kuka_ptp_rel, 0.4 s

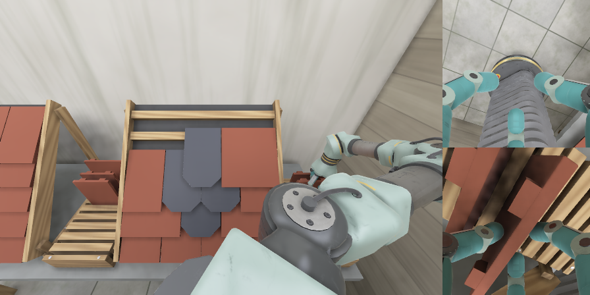R joints 87 131 -115 88 -107 74 -10, -23 -706 962, 1 0 -100, -57 82 -1, 29, tips 0 -23 147, 19 12 147, -20 11 147. L joints 103 96 -86 115 -134 135 -31, 290 521 1168, 0 0 -100, 100 0 0, 40, tips 0 28 147, 24 -14 147, -24 -14 147. Torso joints 499. Base. Head -56 38. Camera 70 -72 1547, 45 -65 -62, -82 -57 0

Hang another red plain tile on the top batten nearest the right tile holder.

R: PTP_REL {A1 0.12, A2 0.04, A3 0.04, A4 0.01, A5 -0.15, A6 0.15, A7 -0.03}
R: GRIP(18.5)
R: SET_thumb({thumb_x 0.0, thumb_y 5.5, thumb_z 0.5})
R: SET_index({index_x -4.8, index_y -3.0, index_z 0.0})
R: SET_middle({middle_x 4.3, middle_y -2.0, middle_z 0.5})
L: GRIP(40.8)
